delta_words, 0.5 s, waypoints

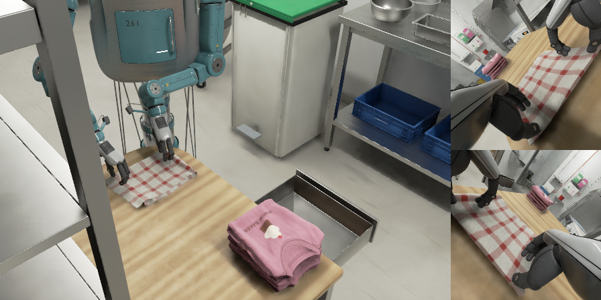R -351 1018 1141, 2 100 -2, 78 -3 -63, 38, tips 15 21 124, 21 73 125, 4 73 125. L -215 1020 1264, 1 100 -2, -48 2 88, 37, tips 15 -21 124, 21 -73 125, 4 -73 125. Base. Camera 1848, 0 62 78, 100 0 0

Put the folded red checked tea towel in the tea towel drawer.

R down 11t500501500i500500500m500500500 L down 11 ccw 1 open 1t500500500 B500500500
